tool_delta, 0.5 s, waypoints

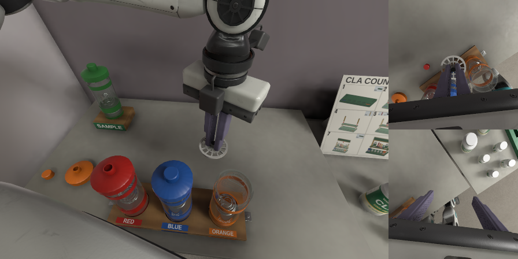R 394 233 90, 0 100 1, 63 0 -78, 100. L 45 294 228, 0 100 1, 81 1 -58, 11. Base. Head 21 48. Camera 509, 0 74 67, 100 0 0

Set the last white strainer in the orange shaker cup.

R500501500500500500500 L444581485499499500489
